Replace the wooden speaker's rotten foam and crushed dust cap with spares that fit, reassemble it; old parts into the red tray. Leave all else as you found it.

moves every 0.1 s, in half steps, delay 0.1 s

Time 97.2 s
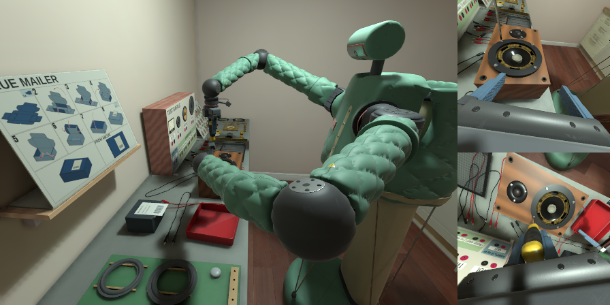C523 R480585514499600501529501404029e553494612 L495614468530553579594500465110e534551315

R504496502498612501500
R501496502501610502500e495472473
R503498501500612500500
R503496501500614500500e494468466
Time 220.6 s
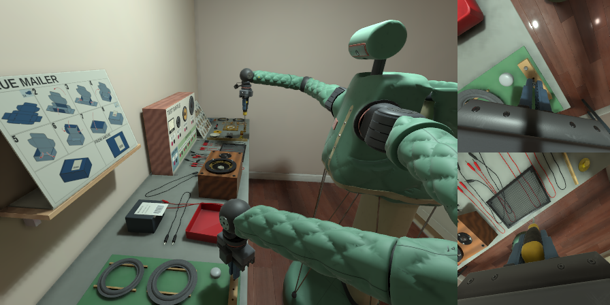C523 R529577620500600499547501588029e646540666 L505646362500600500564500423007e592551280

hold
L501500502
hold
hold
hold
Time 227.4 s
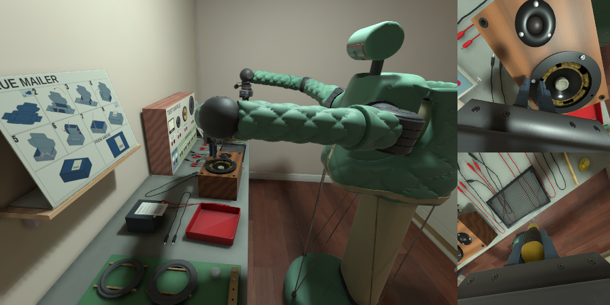C523 R529577621500600499547501588029e646540665 L480619514500600500564500423017e496534391

L502510499
hold
hold
L502496496500500500483
hold
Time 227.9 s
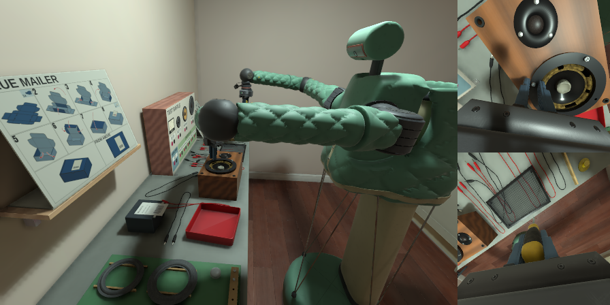C523 R529577621500600499547501588029e646540665 L480622514500600500564500423017e496535392

hold
hold
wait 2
L502496499
L502492499
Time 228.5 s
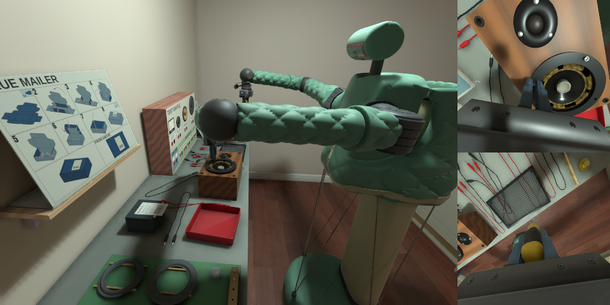C523 R529577621500600499547501588029e646540665 L480622514500600500564500423007e496535392

hold
L501494497
hold
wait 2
L503486498
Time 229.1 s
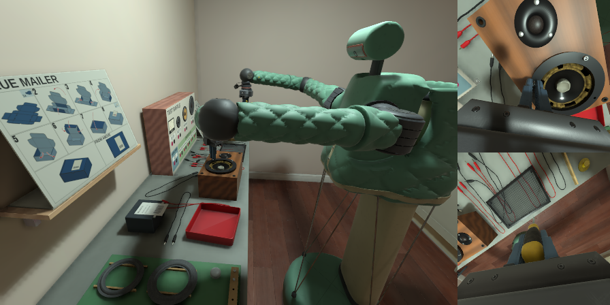C523 R529577621500600499547501588029e646540665 L480621514500600500564500423007e496535392

L504472495
L505460481e503480494
L508460458
L513472427
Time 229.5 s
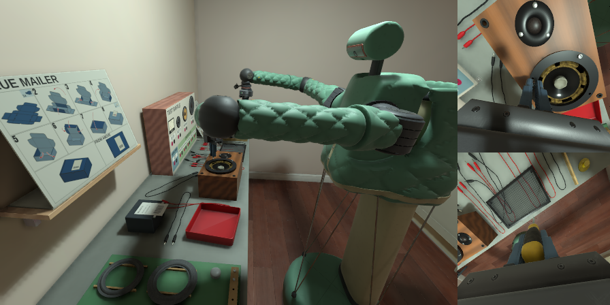C523 R529577621500600499547501588029e646540665 L480616513500600500564500423007e497532390

L516488402
L517496392
L518498394e526500415
L518498394e531498414
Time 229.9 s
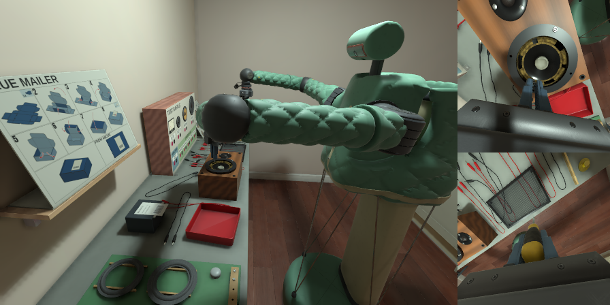C523 R529577620500600499547501588029e646540665 L483613491500600500564500423007e503529366

L518496397e534506412
L518498397e538506415
L518500394e542510414
L517502392e547512414
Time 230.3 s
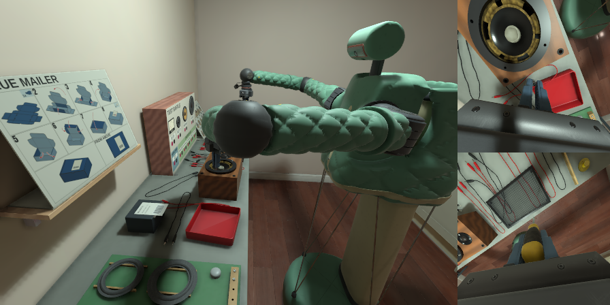C523 R529577621500600499547501588029e646540666 L487613468500600500564500423007e513529344

L516506390e553510413
L518510394e554514422
L518514394e558518421
L518516397e560520425
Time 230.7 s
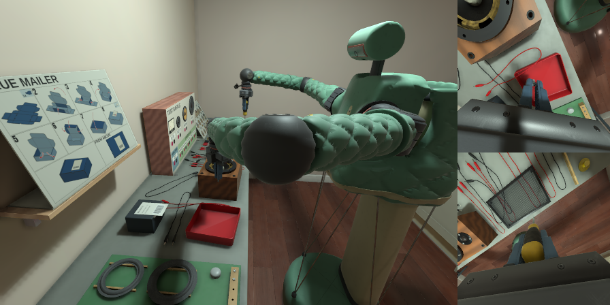C523 R529577620500600499547501588029e646540665 L490615447500600500564500423007e523531328

L517520395e566522424
L516522393e569524429
L518522397e571522432
L519522398e573522438
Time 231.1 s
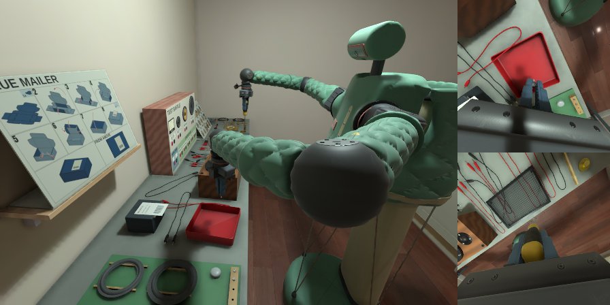C523 R529577621500600499547501588029e646540665 L494620422500600500564500423007e544537306

L517522399e577522438
L516522398e577526445
L518522397e581520448
L517524392
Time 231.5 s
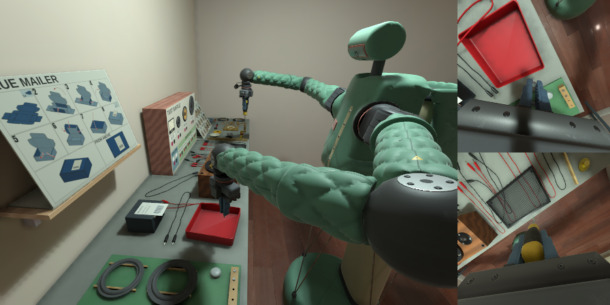C523 R529577621500600499547501588029e646540665 L497625399500600500564500423007e564542292

L517522395
L516522398
L518522397
L518524397
